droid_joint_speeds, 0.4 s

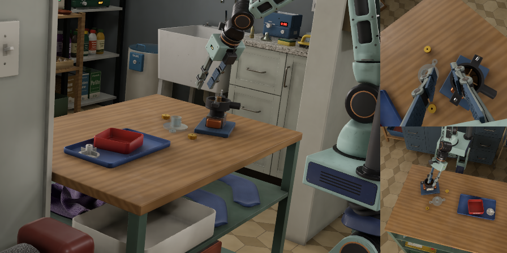R joints -11 9 4 117 -36 30 -121, 558 56 1038, 53 -15 -84, -29 -96 -1, 33. Torso joints 324. Base. Camera -704 1561 1469, 63 -72 -28, -73 -67 10

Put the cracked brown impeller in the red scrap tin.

[0.10, -0.17, -0.07, 0.27, 0.01, -0.13, -0.08, 0.76, 0.000, 0.000, 0.000, 0.000]
